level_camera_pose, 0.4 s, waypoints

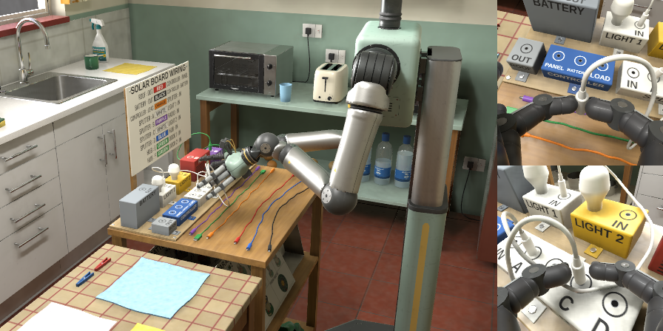R -149 872 2067, -89 37 -26, -27 2 96, 14, tips 0 -17 129, 23 102 129, 0 15 130, -23 105 127. L -118 796 1831, -78 61 15, 20 1 98, 6, tips 0 14 128, 23 -78 145, 0 -10 132, -23 -82 144. Base. Camera 947, 0 37 93, 100 -1 0
R463718767411537474473502596014t500500500i500500500m500500500r500500500 L471699708422561515520501598006t500500500i500500500m500500500r500500500 B500500500

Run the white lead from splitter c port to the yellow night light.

R462717766411537474473502596014r500499501 L471699708422561515520501598000t500493496i500499500m500510494
